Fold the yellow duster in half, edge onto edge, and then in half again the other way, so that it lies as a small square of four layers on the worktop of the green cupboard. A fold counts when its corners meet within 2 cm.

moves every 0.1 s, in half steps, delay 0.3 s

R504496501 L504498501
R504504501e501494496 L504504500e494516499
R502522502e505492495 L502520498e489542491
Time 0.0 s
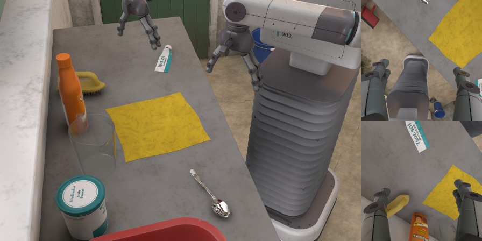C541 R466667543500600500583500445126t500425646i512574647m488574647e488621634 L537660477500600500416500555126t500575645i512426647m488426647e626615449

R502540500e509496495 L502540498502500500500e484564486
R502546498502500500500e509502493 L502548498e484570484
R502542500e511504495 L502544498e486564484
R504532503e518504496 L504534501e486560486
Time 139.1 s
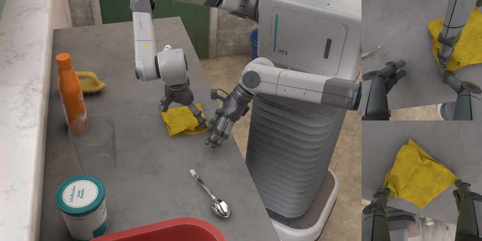C541 R502704491512595528419493558126t500425645i512574647m488574647e478626566 L524707469447584488502516599066t500542645i512459647m488459647e637647434

R449502545e491512537 L497474504
R457512542e490516535 L493476507
R471522530 L491486509
R486520516 L491488509
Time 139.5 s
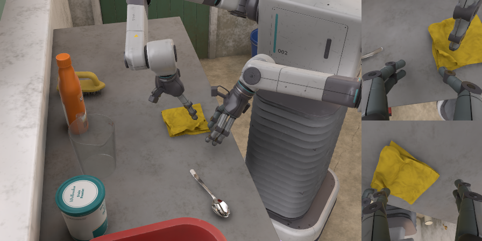C541 R492700498512595527419493559126t500425645i512574647m488574647e476628576 L524703469447584487501516599067t500543646i512459647m488459647e637645434

R497518508 L495496509
R502510502 L497496504
R504504500
hold
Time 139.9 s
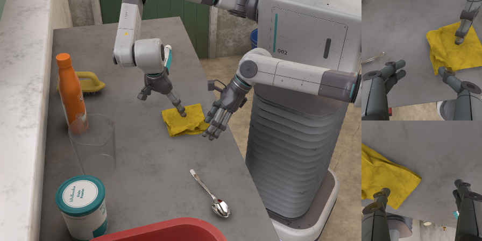C541 R487705503512595528419493559126t500425645i512574647m488574647e474630579 L521701471448584487501516599066t500542646i512459647m488459647e635644435

hold
hold
L496502500
R502498500 L488508498
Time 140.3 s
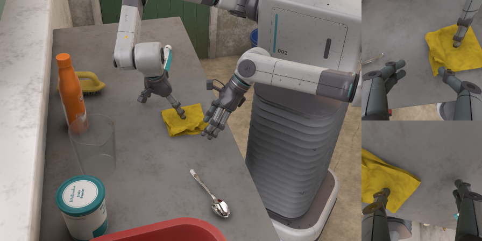C541 R487707503512595528419493558126t500425645i512574647m488574647e474631579 L520701471448584487501516599066t500542646i512459647m488459647e634644436

R502500500 L485514496
R502500502 L488516498
L494514499
L500512500
L502508502
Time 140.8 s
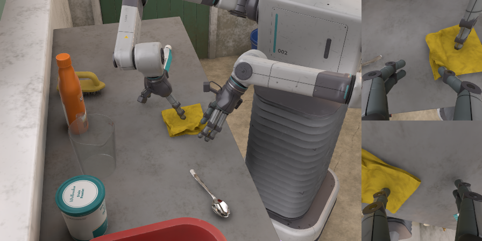C541 R487707503512595528419493558126t500425645i512574647m488574647e474631579 L518703471448584487502516599066t500542646i512459647m488459647e632646436

L504506501
L506502501
L510500501
L512498501
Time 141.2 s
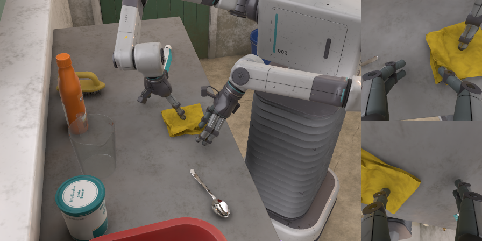C541 R487707503512595528419493558126t500425645i512574647m488574647e474631579 L517706471448584487501516599066t500542646i512459647m488459647e631647436

L512498501
L512498499
L510498499
hold
